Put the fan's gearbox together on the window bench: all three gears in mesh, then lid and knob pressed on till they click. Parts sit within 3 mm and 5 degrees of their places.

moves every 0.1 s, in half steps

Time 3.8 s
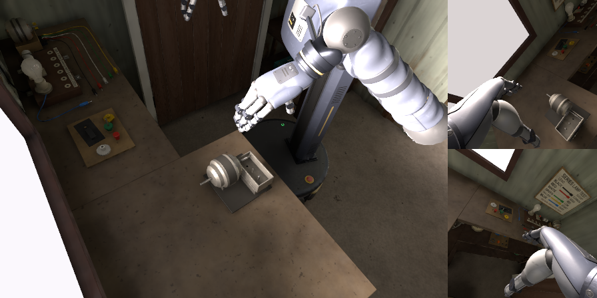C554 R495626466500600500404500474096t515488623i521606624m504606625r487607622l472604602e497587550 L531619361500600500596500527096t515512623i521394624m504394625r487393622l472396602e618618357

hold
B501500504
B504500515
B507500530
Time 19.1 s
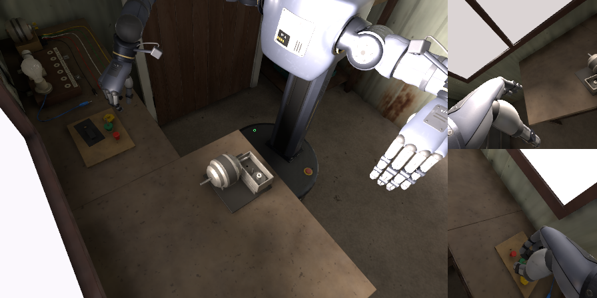C554 R432672414501600500452500412010t515529624i515565625m506544574r490540566l479539559e450630516 L592619334500600500570500571096t515512623i521394624m504394625r487393622l472396602e669618375

R392526551501508502500
R421552538
R454574523
R479570512
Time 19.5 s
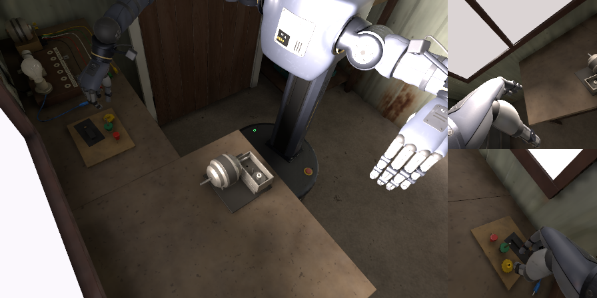C554 R414683423500600500449501414010t515529624i515565625m506544574r490540566l479539559e451634520 L592619334500600500570500571096t515512623i521394624m504394625r487393622l472396602e669618375

R494548502
R502524499498500501500
hold
hold
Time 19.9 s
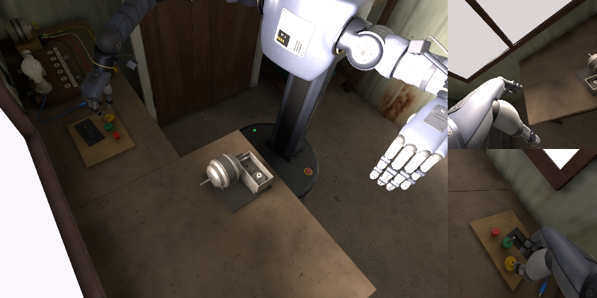C554 R414690423500600500449500414010t515529624i515565625m506544574r490540566l479539559e451637520 L592619334500600500570500571096t515512623i521394624m504394625r487393622l472396602e669618375

R500500500
R500502500
R501510504
R502518509
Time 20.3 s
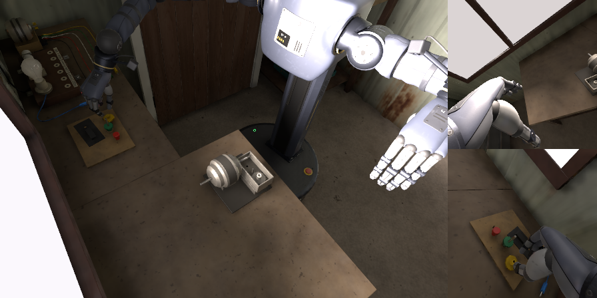C554 R414691424500600500449500414010t515529624i515565625m506544574r490540566l479539559e451637521 L592619334500600500570500571096t515512623i521394624m504394625r487393622l472396602e669618375

R502524509
R501526504e500502500
R500524500
R500518500
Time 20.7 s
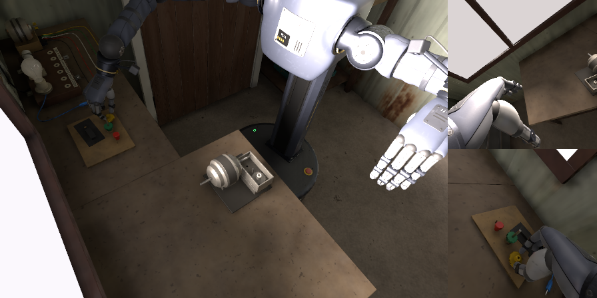C554 R414697425500600500449500414010t515529624i515565625m506544574r490540566l479539559e451638521 L592619334500600500570500571096t515512623i521394624m504394625r487393622l472396602e669618375

R500510500
hold
hold
Rt500504500i500497500
Ri500496500
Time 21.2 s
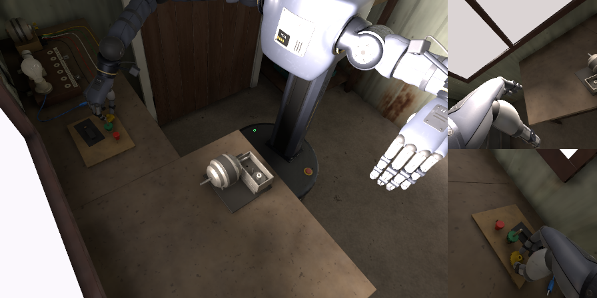C554 R414697425500600500449500414009t515530624i515564625m506544574r490540566l479539559e451638521 L592619334500600500570500571096t515512623i521394624m504394625r487393622l472396602e669618375

Rt500504500i500496500
Rt500504500i501496500
Rt500504500i501496500
Rt500504500i501496500
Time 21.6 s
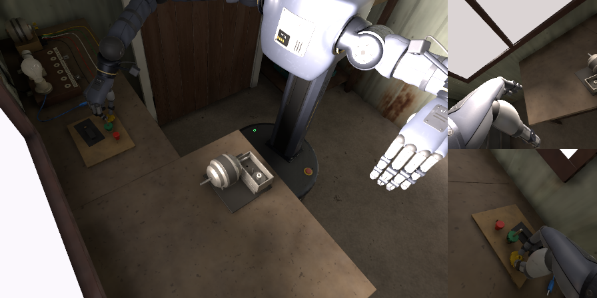C554 R414697425500600500449500414002t515535624i516559625m506544574r490540566l479539559e451638521 L592619334500600500570500571096t515512623i521394624m504394625r487393622l472396602e669618375

Rt500501500i500499500
Rt500505498i500495498m500500498r500500499l500500499
Rm500500497r500500497l501500498
R500490500t501507498i501494498m500500497l501500497
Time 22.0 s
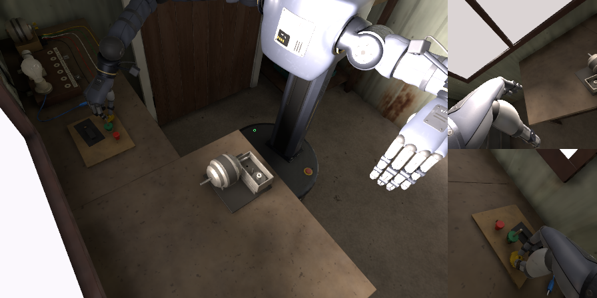C554 R414697425500600500449500414000t515536624i516558625m506544573r490540565l479539558e451638521 L592619334500600500570500571096t515512623i521394624m504394625r487393622l472396602e669618375

R500480500m500500497r500500497
R500472500m500500497r500500497l500501498
R500472500m500500497r500500497l500501498
R500480500t500505499m500500497r500501498
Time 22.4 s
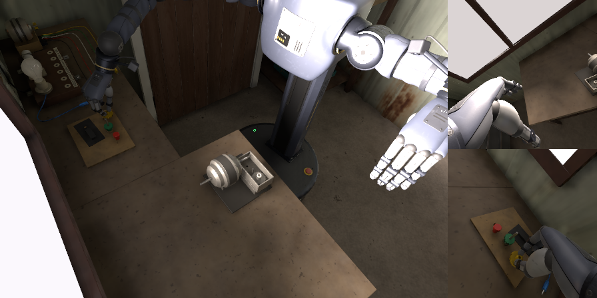C554 R414692425500600500449500414000t515536624i516558625m506544569r490540561l479540555e451637522 L592619334500600500570500571096t515512623i521394624m504394625r487393622l472396602e669618375

hold
hold
Rt501506498m500500499r500501499l500501499
R500498500
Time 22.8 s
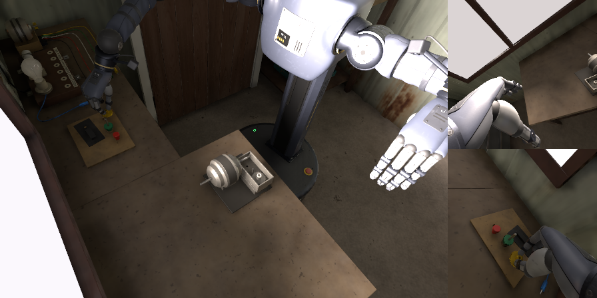C554 R414691425500600500449500414000t515536624i516558625m506544567r490541560l479540554e451636522 L592619334500600500570500571096t515512623i521394624m504394625r487393622l472396602e669618375

R500482500
R502460499
R508432497
R521416491
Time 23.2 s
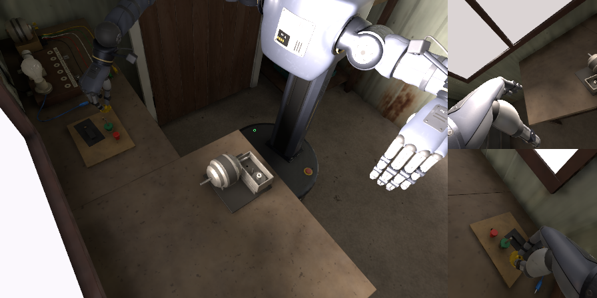C554 R414683424500600500449500414000t515536624i516558625m506544567r490542559l478541554e451633522 L592619334500600500570500571096t515512623i521394624m504394625r487393622l472396602e669618375

R554426476500496500500
R588450460500492500500
R604472452502488499500
R610486450502486499500
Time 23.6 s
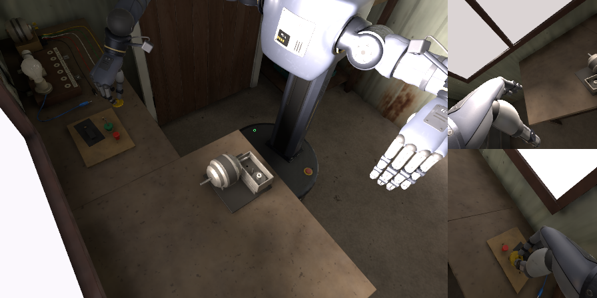C554 R431671417500600500454500411000t515536624i516558625m506544567r490542559l478541554e450629518 L592619334500600500570500571096t515512623i521394624m504394625r487393622l472396602e669618375

R612494449500484500500
R610498450500484500500e499490453
R610500450500484500500
R612500449500482500500
